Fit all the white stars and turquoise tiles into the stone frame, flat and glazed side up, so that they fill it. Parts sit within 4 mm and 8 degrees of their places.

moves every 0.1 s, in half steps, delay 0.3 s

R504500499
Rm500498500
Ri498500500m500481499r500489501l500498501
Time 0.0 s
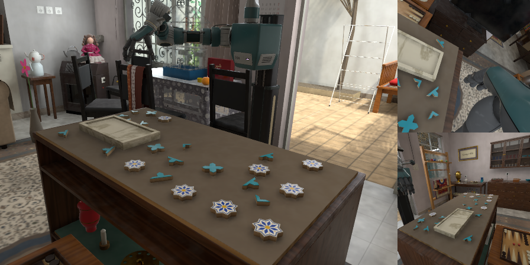C519 R440533590500600500417500444096t515488623i521606624m504606625r487607622l472604602e458513683

Ri496500500m500456485r500458494l502476507
Ri495500500m502445462r502437467l506446496
R502502501m502459456r503449447l507439468
Ri498500500m502482469r502476456l505461455
Rl501489465
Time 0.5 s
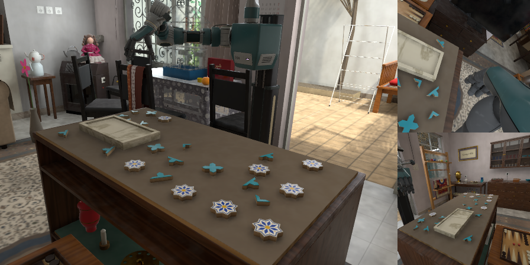C519 R440533590501600500417500444081t515488623i517606624m504561609r488563614l474577609e458513682

Rm500499494r500500496l500501484
Rm500500495r500500498l500501494
Rr500501496l501500497 B500500502
B500500508
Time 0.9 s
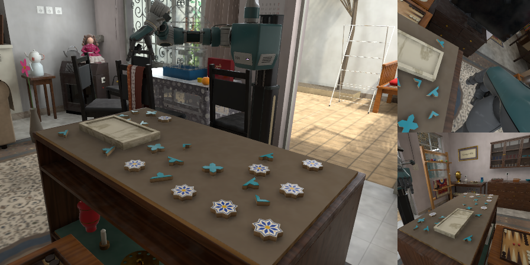C519 R440533590500600500417500444072t515488623i516605624m506544578r490539570l478539563e458513683

Rr500500498 B500500516
Rr500500499 B500500525
B500500533
B500499541
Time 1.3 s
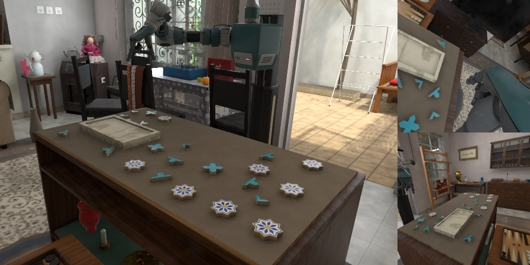C519 R441533588501600500418500443072t515488623i516605624m506544574r490540567l479539560e458513682

B500499547
B500500554
B500500560
B501499566
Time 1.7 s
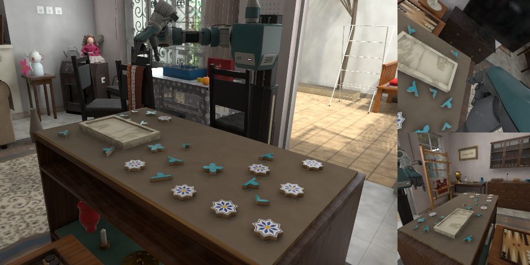C519 R451533572501600500425500433072t515488623i516605624m506544574r490540566l479539560e456513666

R504500499 B501499571
B500500575
B500500579
B500499581
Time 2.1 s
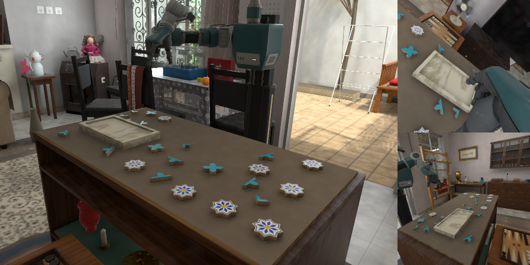C519 R467533552500600500437500422072t515488623i516605624m506544574r490540566l479539560e457513649

B500499583
B500499585
B501499585
B501499585
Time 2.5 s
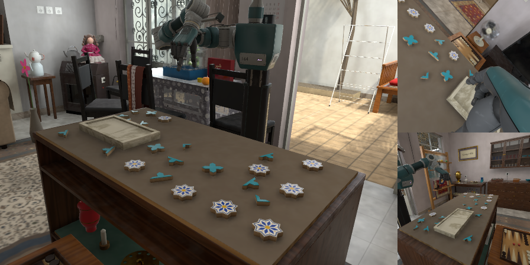C519 R496533529500600500457500410072t515488623i516605624m506544574r490540566l479539560e463513622

B500500583
B500500581
B500499578
B501499575
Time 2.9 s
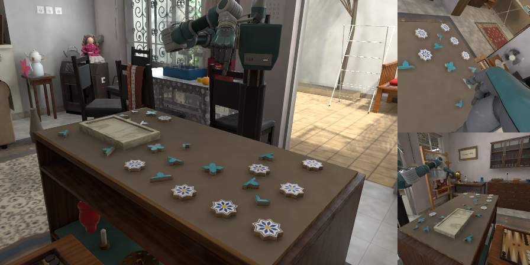C519 R531533513500600500481500402072t515488623i516605624m506544574r490540566l479539560e476513594

B501499571
B501499565
B501499560
B500499553
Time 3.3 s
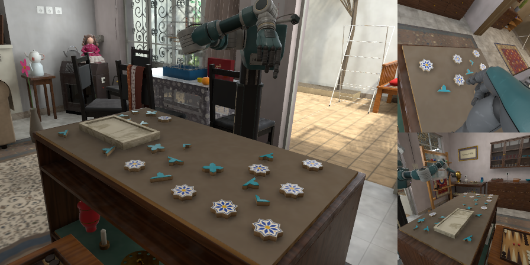C519 R571533506500600500507500400072t515488623i516605624m506544574r490540566l479539560e499514569

B500499547
B500500540
B500500532
B500500524
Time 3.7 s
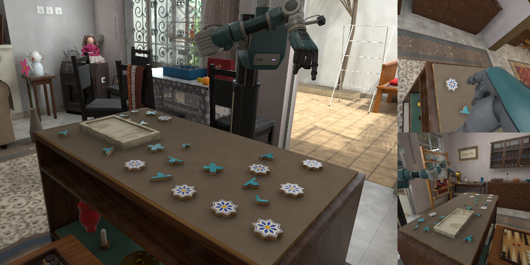C519 R593533506500600501521501402072t515488623i516605624m506544574r490540566l479539560e512514559

B500500516
B500500508
hold
hold
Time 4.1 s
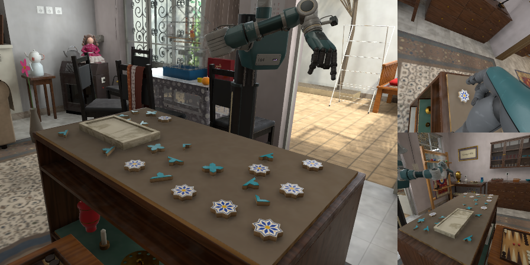C519 R606533509500600500530500405072t515488623i516605624m506544574r490540566l479539560e522513553

hold
hold
R488508492500510500500t500501500i500499500
R473518479500522500500t500506502i500494502
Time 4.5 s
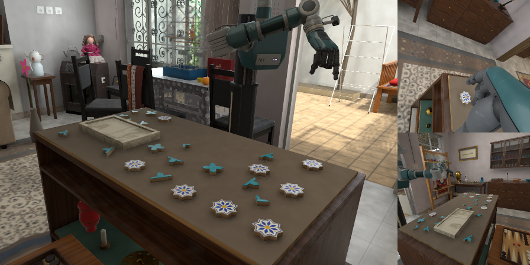C519 R607533509500600500530500405072t515488623i516605624m506544574r490540566l479539560e523513552

R454532464500538500500t500512501i500489501
R439542451500550500500t500515501i500485501
R428554441499560502500i500488500
R417562434499566502500t500510500i500490500
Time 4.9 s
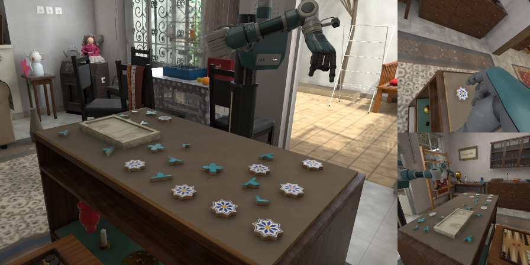C519 R602536504500600501515501401063t515493625i516599626m506544574r490540566l479539560e522515553

R416568431498570501500t500512500i500488500
R416570431498570499500t500513500i500489500
R419576434500566500500t500510500i500489500
R421582435499564502500t500508500i500495500
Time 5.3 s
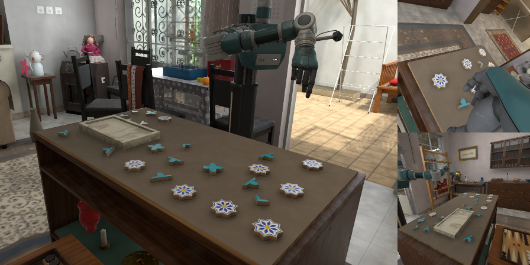C519 R587547492500600501475501403043t515507625i516585626m506544574r490540566l479539560e520517553

R428592441499560502500t500501500i500496500
R436596448498554501500t500503500i499498500
R453594461498540501500t500502499i500495499l500500499
R469586476498526501500t500507499i500491499m500500498r500501498l500500498
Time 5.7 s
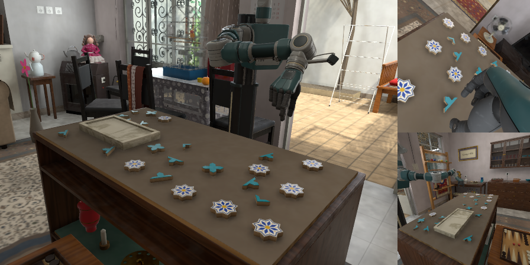C519 R570564478501600501432501426025t515519625i516574626m506544574r490540566l479539560e523522553

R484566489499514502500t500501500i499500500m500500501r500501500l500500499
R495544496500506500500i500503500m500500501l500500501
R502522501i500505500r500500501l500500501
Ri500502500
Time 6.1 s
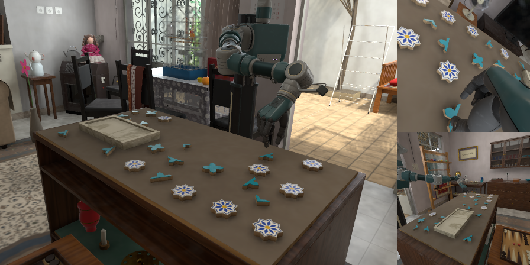C519 R560583470500600501415500447017t515523624i516568625m506544573r490540565l479539559e532529552

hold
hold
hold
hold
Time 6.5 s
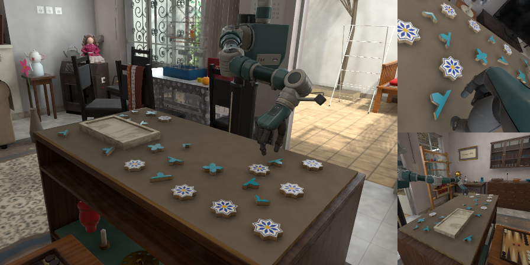C519 R560587469500600501415501448021t515522625i515572625m506544574r490540566l478539560e535531553

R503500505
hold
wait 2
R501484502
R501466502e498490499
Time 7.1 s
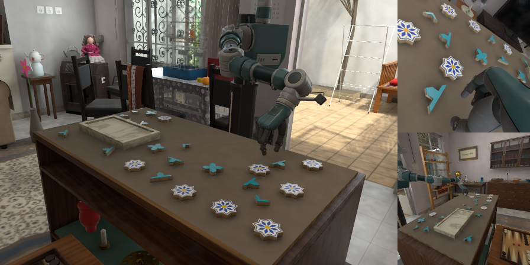C519 R560587470500600501415501448022t515522625i515573625m506544574r490540566l478539560e534531553

R501450504
R499450504
R499464502
hold
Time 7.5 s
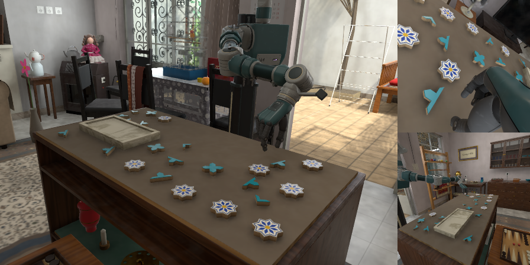C519 R560581470500600500415501448022t515522625i515573625m506544574r490540566l478539560e533530552

hold
hold
hold
B507498500
B517494500
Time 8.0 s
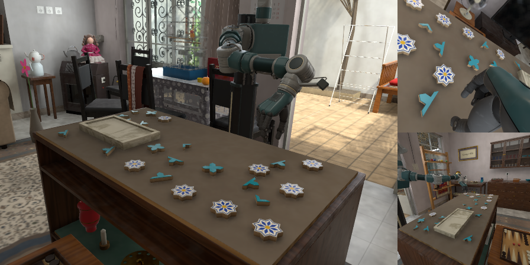C519 R560576470500600501415501448022t515522625i515573625m506544574r490540566l478539560e533527552

B529489500
B536486500
B539486500
B535487500
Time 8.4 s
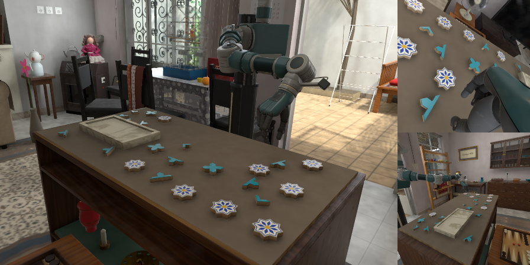C519 R560576463500600500415500448022t515522625i515573625m506544574r490540566l478539560e533527545

B527490500
B516494500
hold
hold
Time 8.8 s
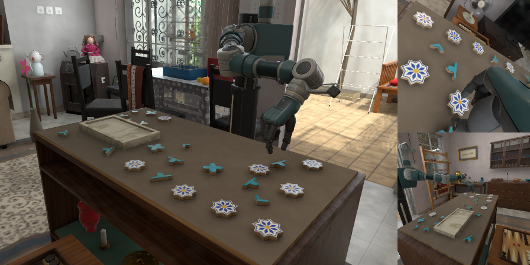C519 R559577446500600501415501448022t515522625i515573625m506544574r490540566l478539560e532527530

hold
hold
hold
hold
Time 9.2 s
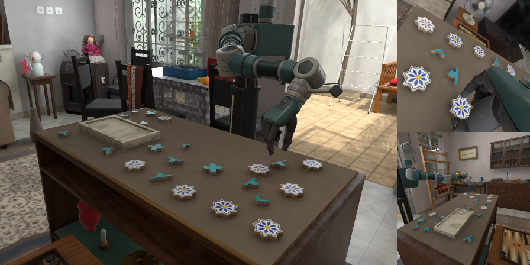C519 R559576446500600500415500448022t515522625i515573625m506544574r490540566l478539560e531527528

hold
hold
R507494512
R514490523500502500500e494488498
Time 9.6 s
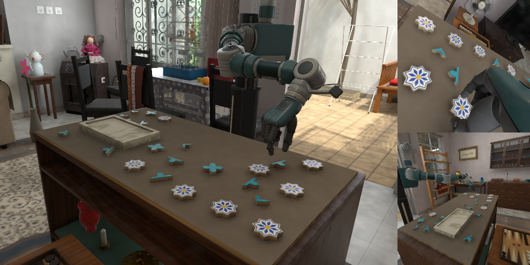C519 R559576446500600501415501448022t515522625i515573625m506544574r490540566l478539560e532527528

R525498543498506499500e488490499
R533512558500508500500
R529538550500508500500
R519556533
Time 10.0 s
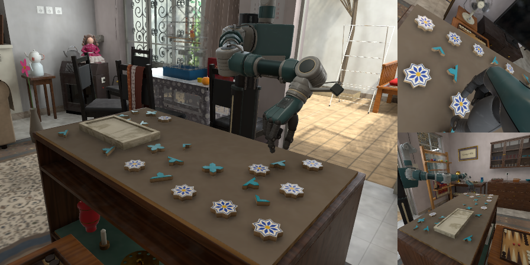C519 R561575450500600500414500449022t515522625i515573625m506544574r490540566l478539560e529526528

R510554515
R504536507
R501516504
hold
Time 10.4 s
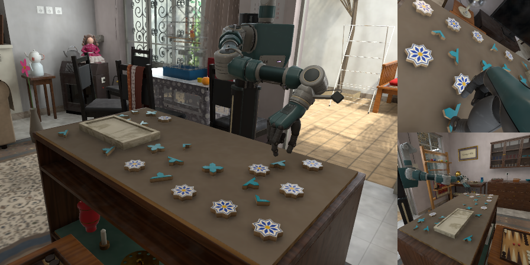C519 R566585457500600500412500452022t515522625i515573625m506544574r490540566l478539560e529531529

hold
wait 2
R503512503499498502500t500506500i500496500
R503524503
R503528503500498500500i500495500
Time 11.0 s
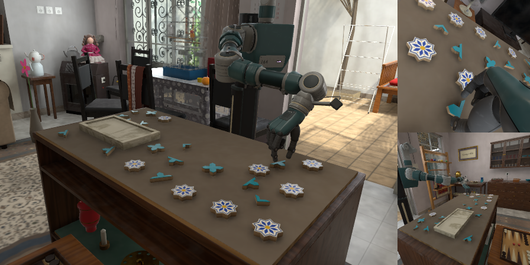C519 R566587458500600500412500452022t515522625i515573625m506544574r490540566l478539560e529532530

R501522502t500505500i500495500
R501512502t500504500i500495500
Rt500504500i500495500
Rt500504500i500495500
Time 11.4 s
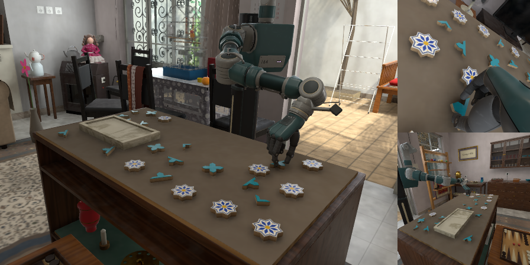C519 R566592458500600500413500451013t515528625i515568625m506544574r490540566l478539560e530534530

Rt500505500i500495500
Rt500505500i500497500
Rt500503499i500496499m500500499
Rt500507497i501492497m500500497r500500497l501500498
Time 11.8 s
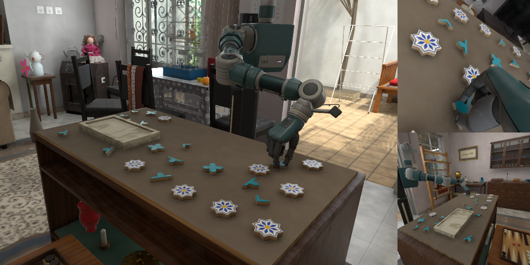C519 R566592458500600500413500451007t515532625i516563626m506544574r490540566l478539560e530534530

Rt500508497i501491497
Rt501510497i502490497m500500497r500500497l501501497
Rm500500497r500500497
R501498502i501491498m500500497l501500497
R501482502m500500497r500500497l500500498
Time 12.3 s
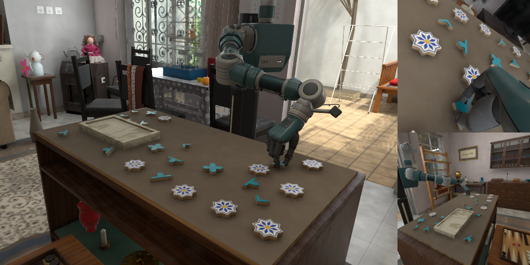C519 R566592458500600500413500451005t515533624i515561625m506544572r490540564l479539558e530534530

R496460505
R477442516500498500500m500500497r500501497l500500498
R450438529500496500500e428458504
R416456546500496500500m500500497r500501497l500501498e394464519
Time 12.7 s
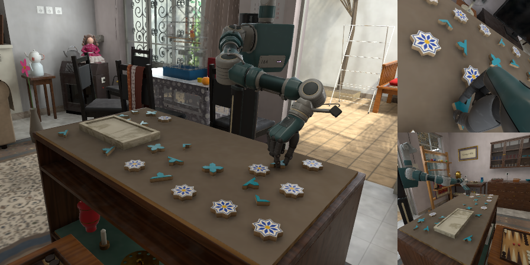C519 R566590458500600500413500451005t515533624i515561626m506544568r490540561l479540555e529533530

R391480559500494500500
R381496565500494500500m500500497r500501498l500501498
R381500565500494500500
R383500565502492501500
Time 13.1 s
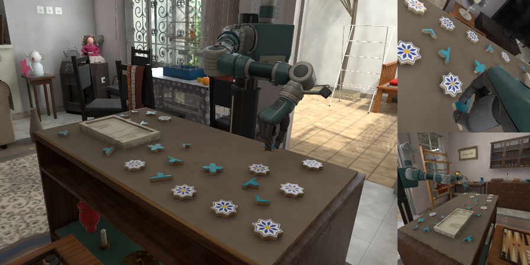C519 R553579465500600499414500449005t515533624i515561626m506544565r490541558l478540553e508527534

R382502567502492501500
R383500565502492501500
R381502565502494501500
R381500565500494500500
